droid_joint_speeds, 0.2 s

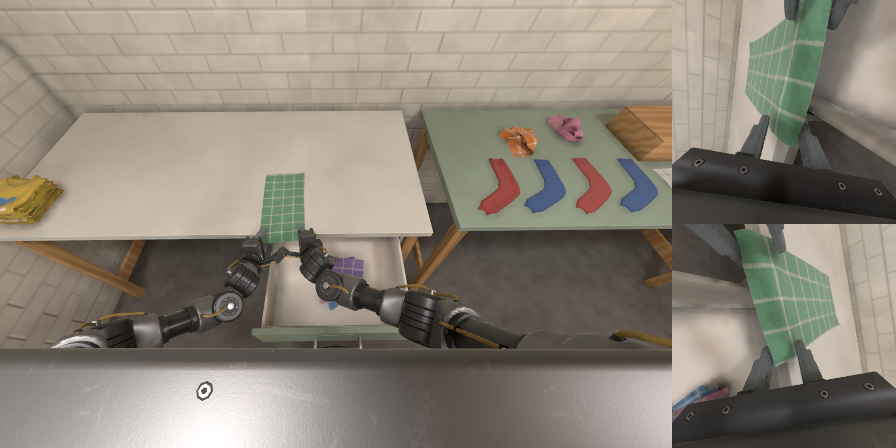R joints 25 -7 -74 57 28 -32 -44, 554 120 803, 78 32 -54, 56 2 83, 32. L joints 16 32 -70 84 41 -28 -42, 547 250 801, 90 -4 -43, -44 -3 -90, 40. Torso joints 870. Base. Head 0 57. Camera 120 0 1552, 54 0 -84, 0 -100 0

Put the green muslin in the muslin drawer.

[-0.01, 0.01, -0.01, 0.06, 0.03, -0.04, -0.03, 0.78, -0.05, 0.04, -0.01, 0.14, 0.08, -0.05, -0.08, 0.73, 0.000, 0.000, 0.000, 0.00, 0.00, 0.00]
